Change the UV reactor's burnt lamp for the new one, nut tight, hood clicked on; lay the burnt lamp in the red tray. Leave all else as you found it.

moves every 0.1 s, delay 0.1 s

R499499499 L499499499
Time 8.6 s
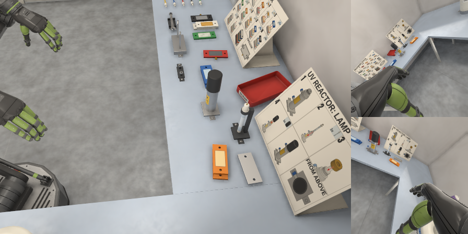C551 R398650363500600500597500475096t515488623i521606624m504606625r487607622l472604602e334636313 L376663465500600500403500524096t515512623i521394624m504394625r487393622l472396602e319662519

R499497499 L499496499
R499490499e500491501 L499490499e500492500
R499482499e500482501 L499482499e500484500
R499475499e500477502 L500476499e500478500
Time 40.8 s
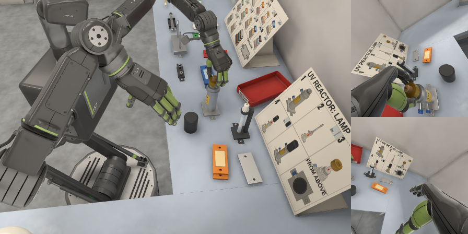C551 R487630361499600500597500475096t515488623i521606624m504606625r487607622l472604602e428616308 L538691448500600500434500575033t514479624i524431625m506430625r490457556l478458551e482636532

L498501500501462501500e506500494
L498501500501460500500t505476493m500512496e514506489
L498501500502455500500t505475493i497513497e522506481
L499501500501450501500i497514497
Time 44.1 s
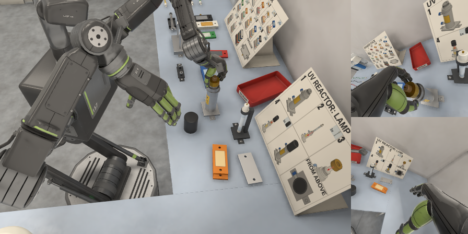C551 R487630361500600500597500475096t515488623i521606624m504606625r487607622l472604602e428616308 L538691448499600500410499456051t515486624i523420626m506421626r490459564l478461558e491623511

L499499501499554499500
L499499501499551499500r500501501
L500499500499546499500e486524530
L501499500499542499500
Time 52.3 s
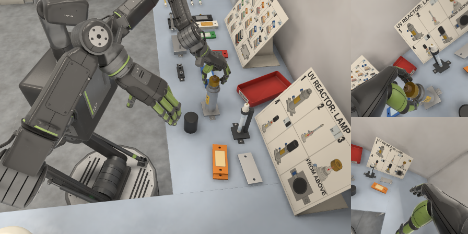C551 R487630361500600500597500475096t515488623i521606624m504606625r487607622l472604602e428616308 L538691448500600500400500508051t515486625i524421626m506420626r490460565l479461558e486631524

L500499501499543500500
L501500501499540500500
L501499500499540500500
L500499500499541500500e506528505
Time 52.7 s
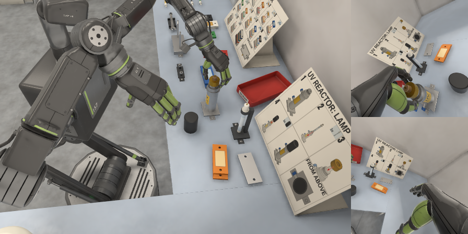C551 R487630361500600500597500475096t515488623i521606624m504606625r487607622l472604602e428616308 L538691448500600500426500568051t515486625i524421626m506420626r490460566l478461560e483640532

L500498500500541499500
L500500502500542499500
L499498500500544499500
L499499500500548500500
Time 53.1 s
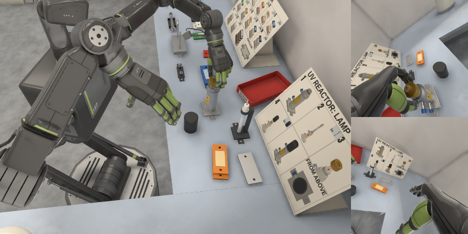C551 R487630361500600500597500475096t515488623i521606624m504606625r487607622l472604602e428616308 L538691449500600500480500598051t515486625i524421626m506420626r490460566l478461560e489648529

L499499500500553500500
L500499500500557499500e531503459
L500499499500559499500
L499499499500559500500e526497449
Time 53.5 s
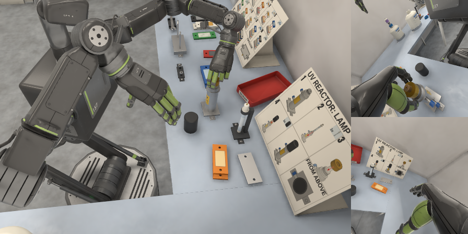C551 R487630361500600500597500475096t515488623i521606624m504606625r487607622l472604602e428616308 L538690448500600500558500582050t515486625i524421626m506420626r490460566l478461560e502650513

L498499500501559500500
L498498500501553499500e514490456
L499499500501537499500e506482469
L499498501501519499500e501482483
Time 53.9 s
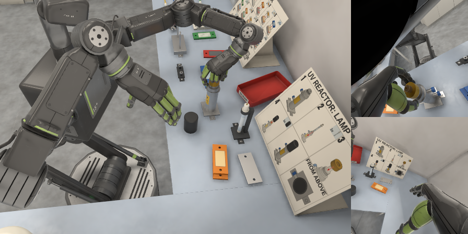C551 R487630361500600500597500475096t515488623i521606624m504606625r487607622l472604602e427616308 L538690448499600499599501514050t515486625i524421626m506420626r490460566l478461560e508646496

hold
L500499501501502500500
hold
hold
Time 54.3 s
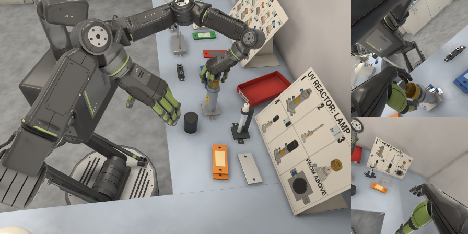C551 R487630361500600500597500475096t515488623i521606624m504606625r487607622l472604602e427616308 L538690448499600500600501503050t515486625i524421626m506420626r490460566l478461560e508644493

hold
Lt500496500i500504500m500504500
Lt500494500i500506500m500506500
Lt501486498i499507499m500507498r500500498l501500499
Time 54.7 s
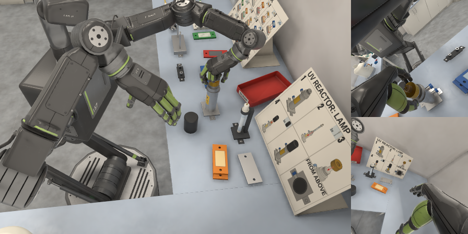C551 R487630361500600500597500475096t515488623i521606624m504606625r487607622l472604602e427616308 L538690448499600500600501503045t515483625i524424626m506424626r490460566l478461560e508644493

Lt500495500i500506500m500506500r501500500l501500500
Lt500501500i500505500m500505500r501500500
Lt500495499i500503499m500502499
Lt502477494i499510497m500509496r499500498l500500498
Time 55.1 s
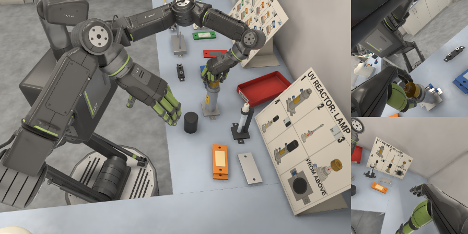C551 R487630361500600500597500475096t515488623i521606624m504606625r487607622l472604602e427616308 L538690448499600500600501503037t515480624i524428626m506428625r491460566l479461559e508644493

Lt503463487i498516495m500515494r499500497
Lt504461485i498518495m500517494l500500497
L498499500500496500500t504461485i498520495m499518494r500500497l501500497
L498499500500491499500t504463485r500500497
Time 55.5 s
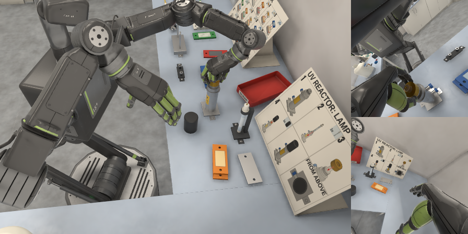C551 R487630361499600500597500475096t515488623i521606624m504606625r487607622l472604602e427616308 L538690448500600500600500506032t515477624i524429625m506429624r490460563l479461556e508644494

L498499501500474500500t503464486i498518495m499517494l501499498e494499519
L499499500500454500500t503468488i498516495m500515495r500500497l500500498
L499499500500444500500t503472491i498513496m501512496l500500498e482500546
L499499500499442500500t503475493i498511497m500510497r500499497l500500498
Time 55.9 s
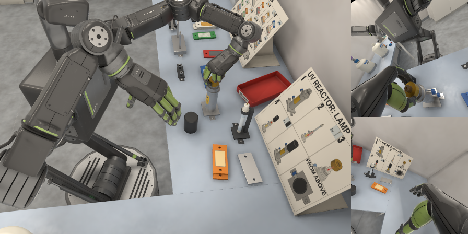C551 R487630361500600500597500475096t515488623i521606624m504606625r487607622l472604602e427616308 L538690448500600501580499561032t515477624i525430625m506429625r490460559l479460554e503644507

L499500500499441500500t503477494m500510497l500499498e472496548
L499500500500442501500t503478494i498510498m500510497r500499498
L499500499500445501500t503479494m500509497r500499498
L499500499500450500500t504478494l500499499e473491527
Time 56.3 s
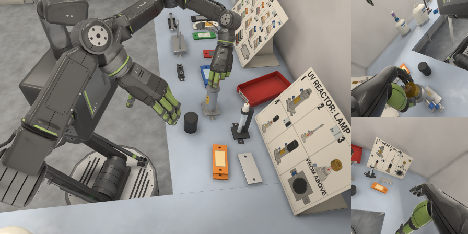C551 R487630361500600500597500475096t515488623i521606624m504606625r487607622l472604602e427616308 L538690448500600501506499600033t514477624i524430625m506429625r490459557l478459552e491642526

L499500499499454500500t504475493i498511498m500510497r499499499
L499500499499458500500t505473492i498512497m500512497r499498499
L499501499500461500500t505472492i498513497e487481503
L499501499501462501500t505473492
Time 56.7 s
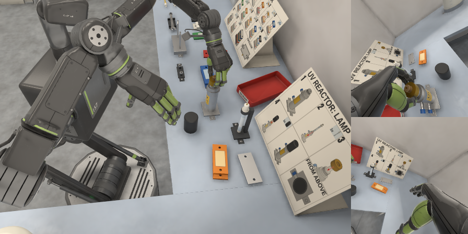C551 R487630361499600500597500475096t515488623i521606624m504606625r487607622l472604602e428616308 L538690449500600500445500583033t515477624i524430625m506429625r490457556l478458551e482636531

L499501499501463501500i498512497e499490496
L499501499501464501500e507503495
L499501499501462501500t505475493m500511496e513507492
L499501500501456501500e520505482
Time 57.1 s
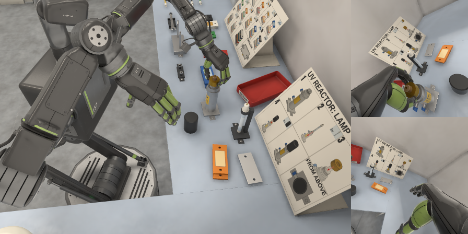C551 R487630361500600500597500475096t515488623i521606624m504606625r487607622l472604602e428616308 L538690448500600499409500541033t514477624i524429625m506429625r490457556l478458551e484634529

L500501500502449501500
L500501500502444501500
L499501500502442501500
L499501500502441501500t505474492e521479445
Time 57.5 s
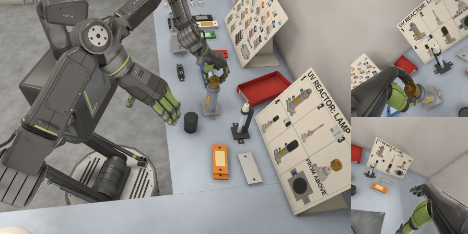C551 R487630361500600500597500475096t515488623i521606624m504606625r487607622l472604602e428616308 L538690448500600499407500464033t515477624i524429625m506429624r490457556l478458551e494629514

L500500501502440501500e518482444
L500500501501441501500
L499500501501442502500e511495454
L499500501501441502500e507495456
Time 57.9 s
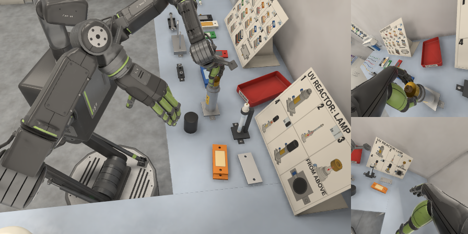C551 R487630361500600500597500475096t515488623i521606624m504606625r487607622l472604602e428616308 L538690448501600499469499405033t517477624i524429625m506429624r490457556l478458551e500623492

L499499501501442502500e505496462
L499499501501455502500t503473492i498513497
L499499501501472501500
L499497501500487501500
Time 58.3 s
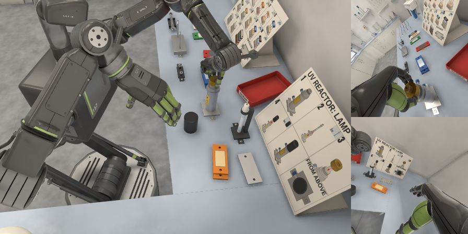C551 R487630361500600500597500475096t515488623i521606624m504606625r487607622l472604602e427616308 L538690448501600500534500406033t517477624i524429625m506429624r490457556l478458551e502623482

L499495501500496501500
L499495501
hold
Lt502474492
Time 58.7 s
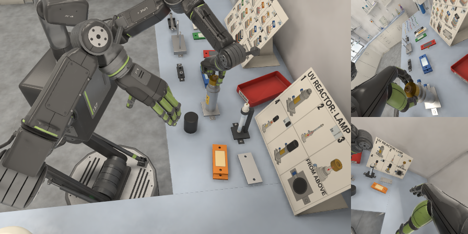C551 R487630361500600500597500475096t515488623i521606624m504606625r487607622l472604602e427616308 L538689448500600500538500407033t517477624i524429625m506429624r490457556l478458551e502624482

hold
L499498501
L499492501500501500500e497495498
L499483501500503500500e494490498
L496470502500508500500e486479499
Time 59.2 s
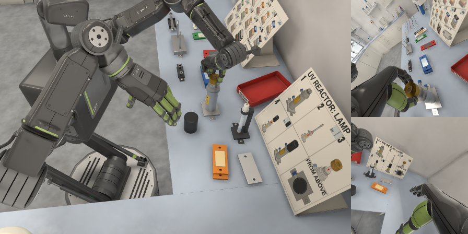C551 R487630361499600500597500475096t515488623i521606624m504606625r487607622l472604602e427616308 L538685449500600500536500407033t517477624i524429625m506429624r490457556l478458551e501621481

L492461505499513500500e481473504
L482485511500518499500t501475493i498513497e483480519
L472523518500522499500e491495531
L468545522500523500500e496505534
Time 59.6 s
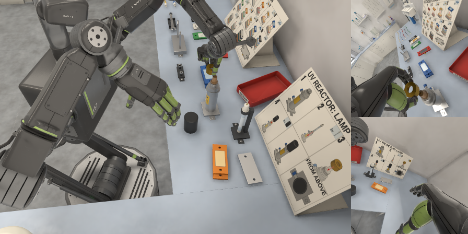C551 R486630361500600500597500475096t515488623i521606624m504606625r487607622l472604602e427616308 L531682453501600500510500401033t516477624i524429625m506429624r490457556l478458551e494614489

L468549522500522501500e501513532
L468549521500521500500e504518529
L468550520500521500500e504518524
L472551518500520500500e509526520
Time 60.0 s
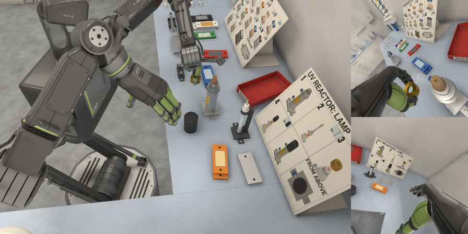C551 R487630361499600500597500475096t515488623i521606624m504606625r487607622l472604602e428616308 L517704462500600500477500403033t516477624i524429625m506429624r490457556l478458551e495620501

L477552514500519501500e516544521
L486547509500514501500e517548516
L495538504500508500500i498512497m500510498e514540507
L499525501e509528502
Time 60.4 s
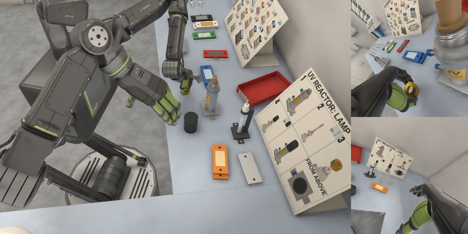C551 R487630361500600500597500475096t515488623i521606624m504606625r487607622l472604602e428616308 L511725466499600500456500410033t516477624i524429625m506429625r490457556l478458551e502639507

L500515500e505518501
L499507499t502477493m500511496e503510501
Lm500510496e501503500
Lt502478494
